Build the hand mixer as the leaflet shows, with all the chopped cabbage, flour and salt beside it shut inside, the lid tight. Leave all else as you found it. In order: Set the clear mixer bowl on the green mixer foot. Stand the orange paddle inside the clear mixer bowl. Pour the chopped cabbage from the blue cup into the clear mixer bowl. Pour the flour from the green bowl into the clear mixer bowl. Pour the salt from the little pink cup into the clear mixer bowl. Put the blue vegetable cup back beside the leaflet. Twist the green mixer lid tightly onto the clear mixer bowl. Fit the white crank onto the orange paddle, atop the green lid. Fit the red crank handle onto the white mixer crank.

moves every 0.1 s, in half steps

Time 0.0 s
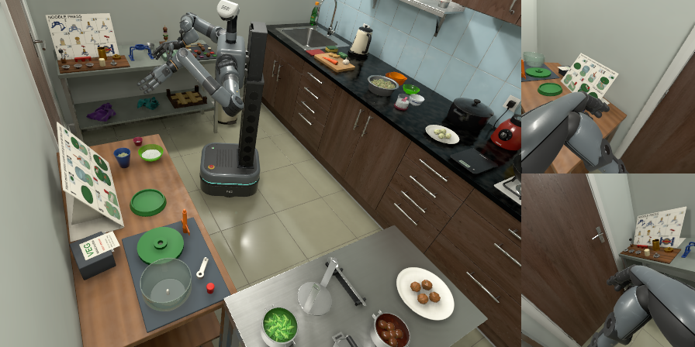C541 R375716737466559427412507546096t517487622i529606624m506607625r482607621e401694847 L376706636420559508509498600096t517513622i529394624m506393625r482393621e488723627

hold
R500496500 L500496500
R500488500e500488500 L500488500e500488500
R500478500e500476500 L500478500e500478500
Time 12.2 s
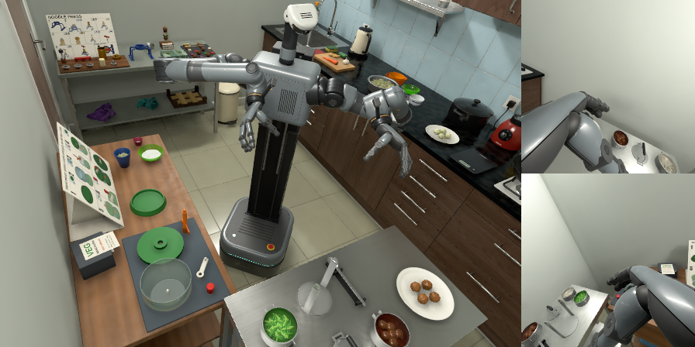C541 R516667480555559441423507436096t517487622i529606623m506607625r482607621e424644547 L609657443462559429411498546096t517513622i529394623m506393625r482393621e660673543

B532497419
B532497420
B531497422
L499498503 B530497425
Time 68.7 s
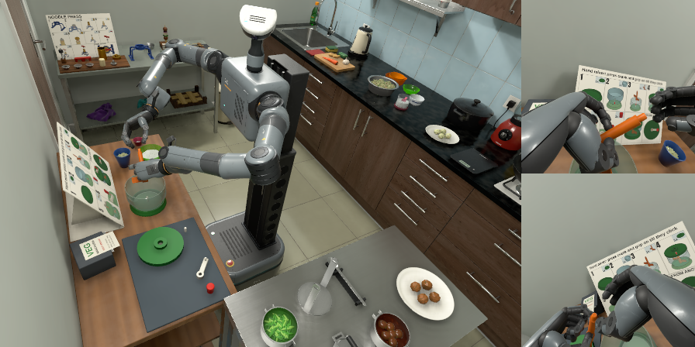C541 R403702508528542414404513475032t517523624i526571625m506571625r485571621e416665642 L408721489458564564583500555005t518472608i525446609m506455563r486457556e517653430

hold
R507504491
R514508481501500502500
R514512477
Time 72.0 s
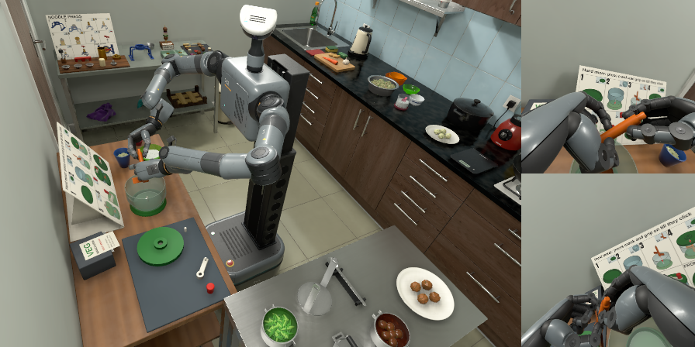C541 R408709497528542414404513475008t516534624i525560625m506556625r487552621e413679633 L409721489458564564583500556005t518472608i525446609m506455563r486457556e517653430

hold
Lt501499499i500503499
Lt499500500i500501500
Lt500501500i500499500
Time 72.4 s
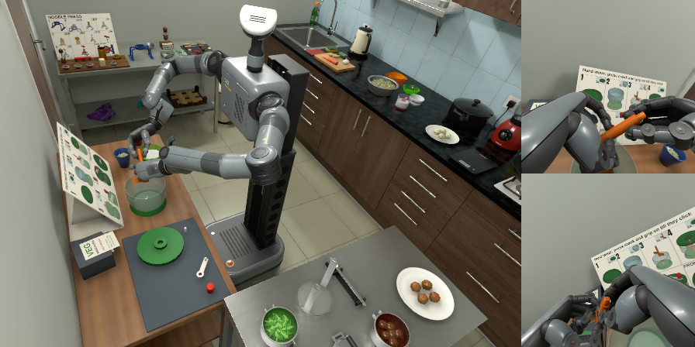C541 R408709497528542414404513475008t516534624i525560625m506556625r487552621e413679633 L409721489458564564583500555006t517472608i525445610m506455563r486457556e517653430

Lt500502500i500498500
Lt500503499i500498499
Lt500503500i500497500
Lt500508500i501488499m500501504r500501504
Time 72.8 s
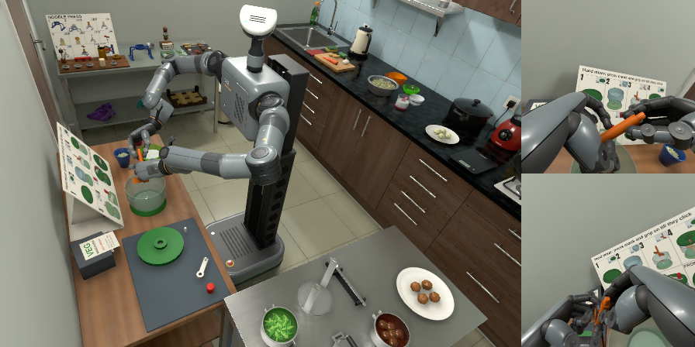C541 R408709497528542414404513475008t516534624i525560625m506556625r487552621e413679633 L409721489458564564583500555011t517476608i525442610m506455563r486457557e517653430

Lt500510501i501485499m500500506r500501505
Lt500506500m500499507r500501505
Lt500500499m500500506r500501505
Lt500497499m500501505r500501505
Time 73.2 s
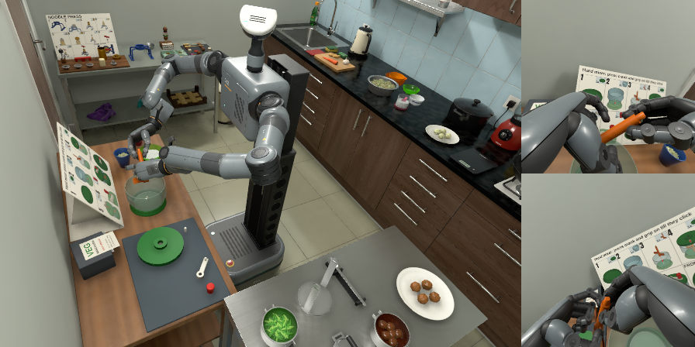C541 R408709497528542414404513475008t516534624i525560625m506556625r487552621e413679633 L409721489458564564583500555024t517482608i526428609m506456572r487459563e517653430

Lt500496500m500501504r500501504
Lt500498500
Rt503513496i499490497
hold
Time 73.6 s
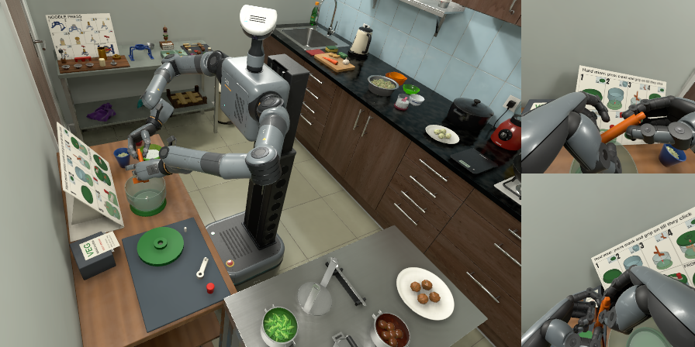C541 R408709497528542414404513475008t516534624i525560625m506556625r487552621e413679633 L409721489458564564583500555021t517480607i526428609m506456575r487460566e517653430

L506492493
L514480481
L522470469
L529460460
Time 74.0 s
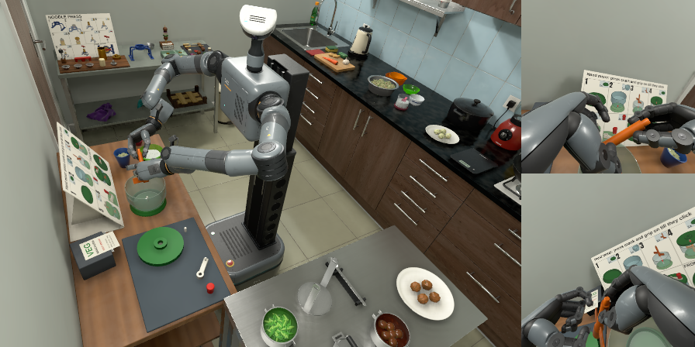C541 R407709497528542414404513475008t516534624i525560625m506556625r487552621e413679633 L412716484458564564583500556021t517480607i526428609m506456575r487460566e521648429

R500500500503500501500 L536462450497498499500
R500500500506498504500 L543472436494494496500e545434514
R502500499515498509500 L549490425492490490500
R501500497522498512500 L553508419488486488500
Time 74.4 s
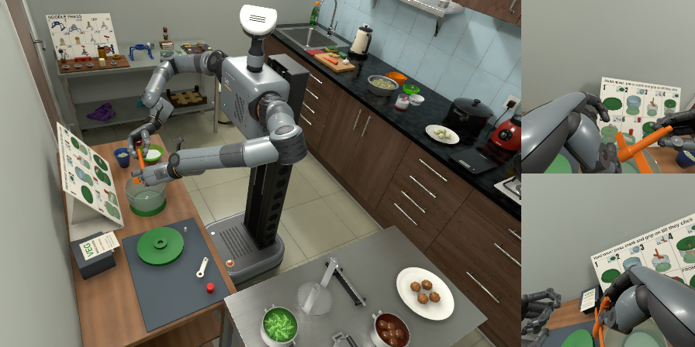C541 R408710497526550418404510475008t516534624i525560625m506556625r487552621e412678631 L422711469457569558579499561021t517480607i526428609m506456575r487460566e532634432

R502502495525498513500 L555520414486484487500
R502502495528498514500 L557522413485484485500
R503504497528498514500 L557522413485484485500
R503504497528496514500 L557522413485484485500e556508514
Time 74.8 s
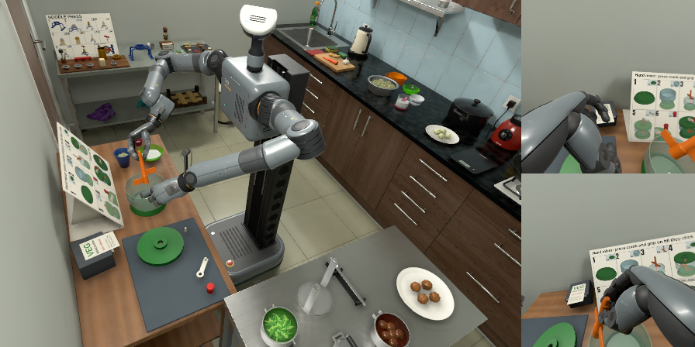C541 R408711497521568430403505475008t516534624i525560625m506556625r487552621e408674625 L434716449458580544571499570021t517480607i526428609m506456575r487460566e544631435

R503504497528496514500 L554520417486484487500
R502502495529498516500 L551520420486486487500
R504504494529498516500 L544516429488488488500
R502504495528498514500 L534512447492490490500
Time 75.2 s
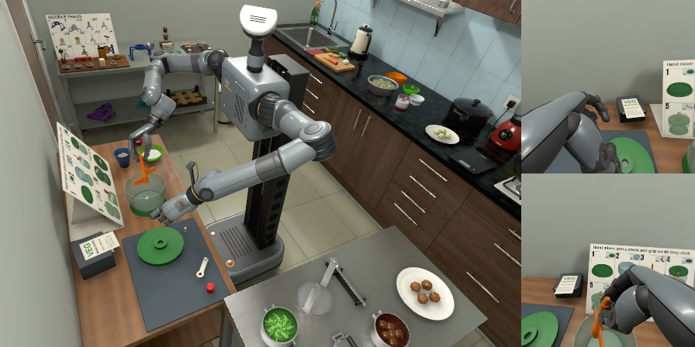C541 R408713496514584447403499474008t516534624i525560625m506556625r487552621e404671616 L445720432462587532563499577021t517480607i526428609m506456575r487460566e553633437

R500514496525498513500 L519508468493494494500
R501534497520498511500
R502548499511498506500 L502500499
R501552502505500502500
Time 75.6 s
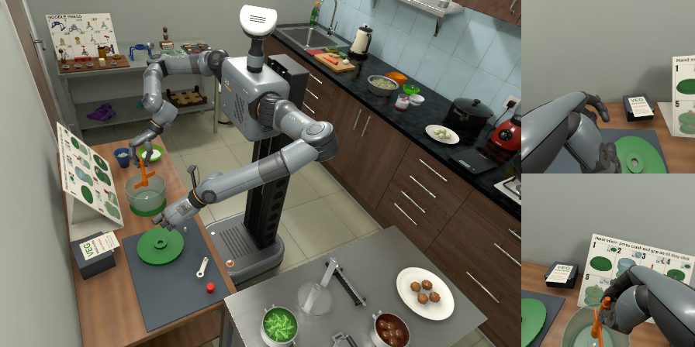C541 R408721496509590458404496472007t516534624i525560625m506556625r487552621e402672609 L446721429463588529562500578021t517480607i526428609m506456575r487460566e555633438

R501554502
R501554502
R501552502
R500544500
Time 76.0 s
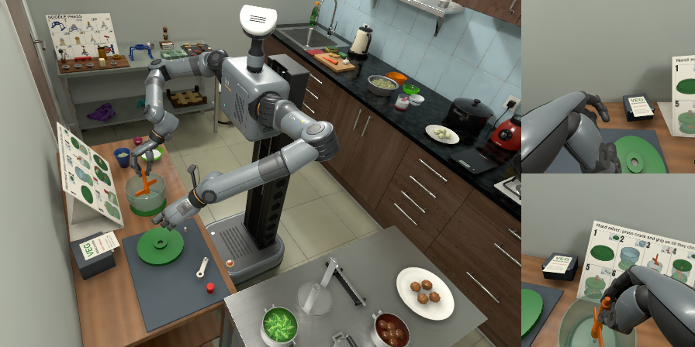C541 R408732496509591459404496473007t516534624i525560625m506556625r487552621e403677609 L446721429463588529562500578021t517480607i526428609m506456575r487460566e555633438

R500530500
hold
R501502502
hold
R500500500
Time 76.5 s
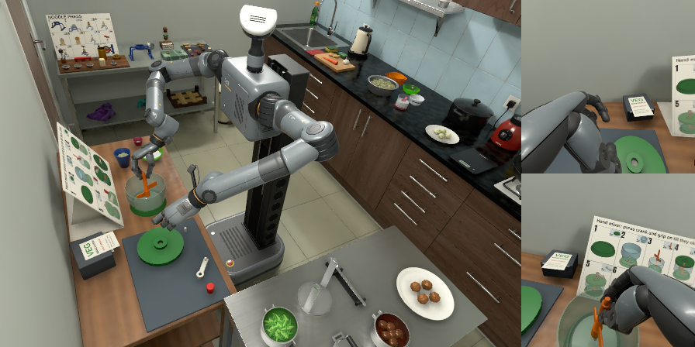C541 R408735497508591458404496473007t516534624i525560625m506556625r487552621e404679609 L446721429463588529562500578021t517480607i526428609m506456575r487460566e555633438

R500502500
R498506501503500503500
R498512501
R500516500502500504500
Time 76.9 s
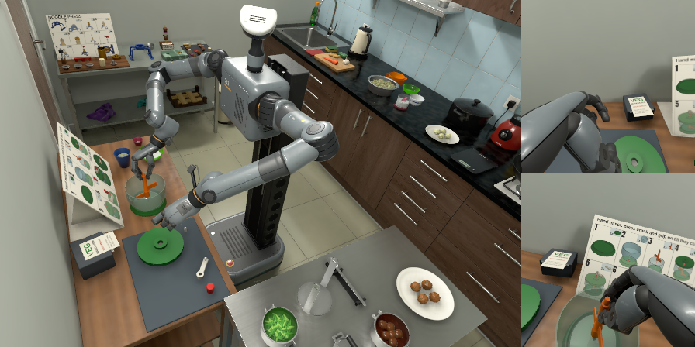C541 R408737496507591460404496473007t516534624i525560625m506556625r487552621e404679608 L446721429463588529562500578021t517480607i526428609m506456575r487460566e555633438

R501520502
R501522502t503512496i499489496m500496498
R501526502
R500528500
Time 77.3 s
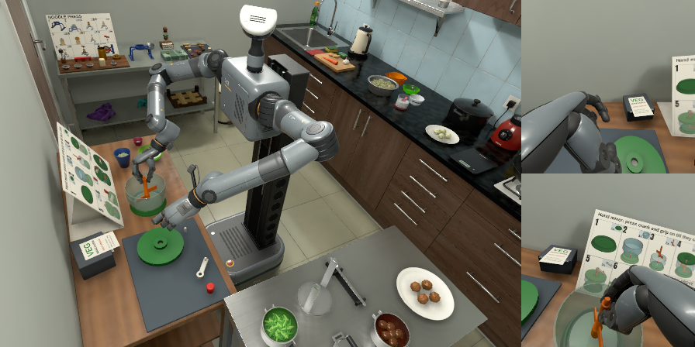C541 R408742497506591460404495473008t517534624i525560625m506556625r487552621e405681607 L446721429463588529562500578021t517480607i526428609m506456575r487460566e555633438

R500522500
R500510500t503514496
hold
Ri499489496
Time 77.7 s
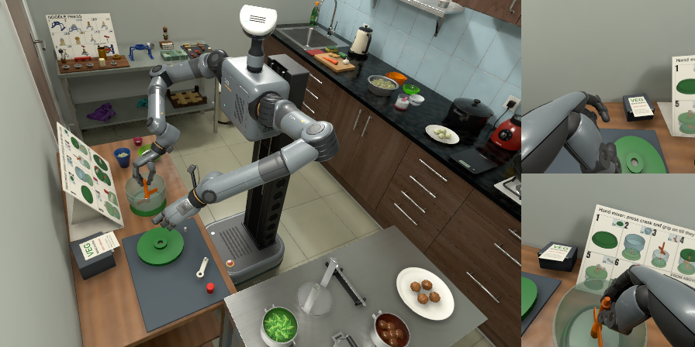C541 R408745497506591460404495473007t517533624i525560625m506555624r487552621e405683607 L446721429463588529562500578021t517480607i526428609m506456575r487460566e555633438

Rt503515495
Rt501508498i500494498m500498499
Rt500499500i500499500m500500501
Ri500501500m500501500r500501500
Rt500498500i500502500m500502500r500502500
Rt500498500i500502500m500503500r500503500
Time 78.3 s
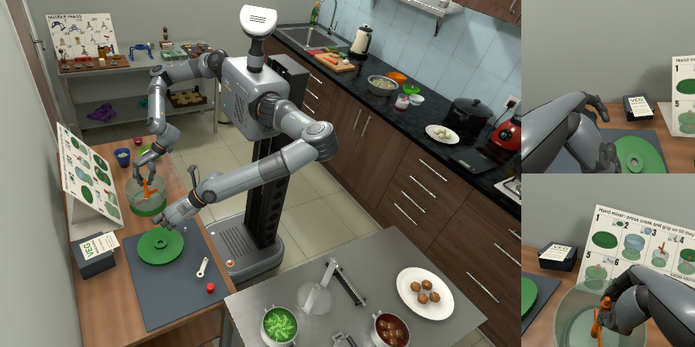C541 R408745497506591460404495473011t517531624i525562625m506556624r487553621e405683607 L446721429463588529562500578021t517480607i526428609m506456575r487460566e555633438

Rt500497500i500503500m500504500r500504500
Rt500493500i501507500m500511500r499512500
Rt500495500i501506500r499513500
Rr499511500
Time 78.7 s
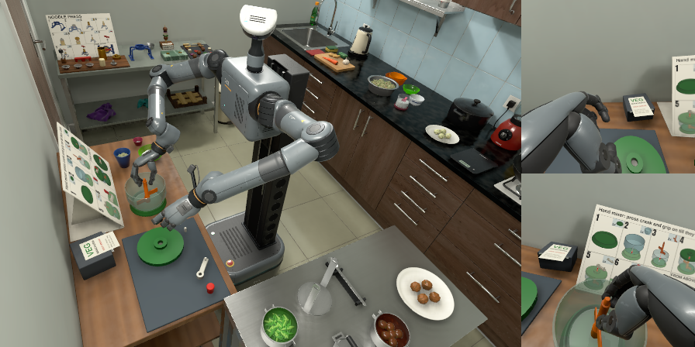C541 R408745497506591460404495473025t517525624i525568625m506567625r486565621e405683607 L446721429463588529562500578021t517480607i526428609m506456575r487460566e555633438

Ri500501500
hold
Ri500499499
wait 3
R499486503
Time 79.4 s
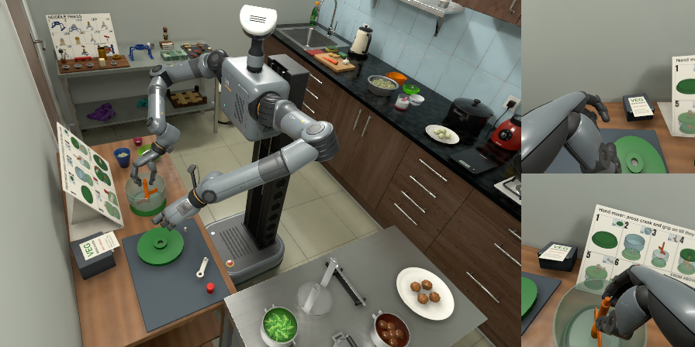C541 R408745497506591460404495473026t517525624i525568624m506568625r485569621e405683607 L446721429463588529562500578021t517480607i526428609m506456575r487460566e555633438

R499468503
R500450504
R500442506
R498448505
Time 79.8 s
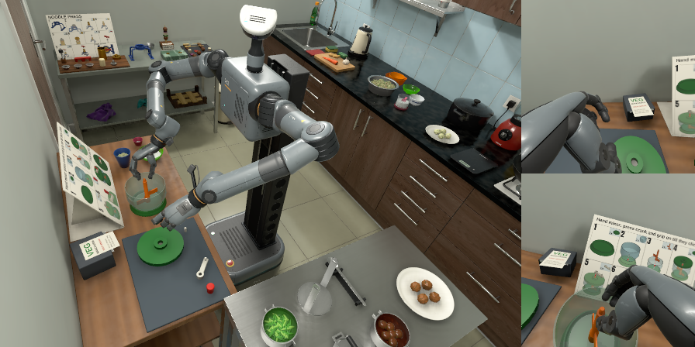C541 R408735498506591460404494473026t517525624i525568624m506568625r485569621e404678609 L446721429463588529562500578021t517480607i526428609m506456575r487460566e555633438

R499460503
R499478503
hold
hold
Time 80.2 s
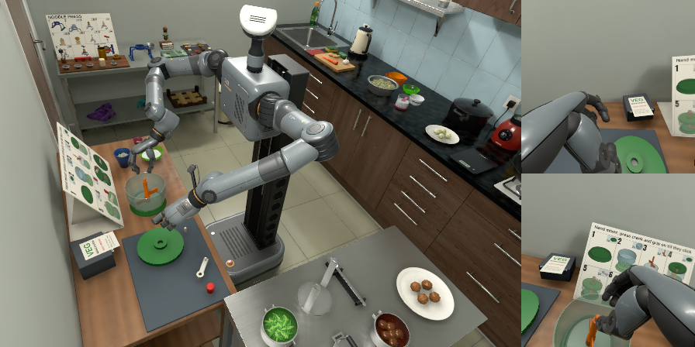C541 R407730498506591460404495473026t517525624i525568624m506568625r485569621e403675610 L446721429463588529562500578021t517480607i526428609m506456575r487460566e555633438

hold
Rt500499500i500502501
Rt500492501i501512502m500506501r500495497
Rt500478501i502525502m500519502r501481485
Rt500468499i503529500m500531501r502471465
Rt500471497i503525497m500532499r501479455
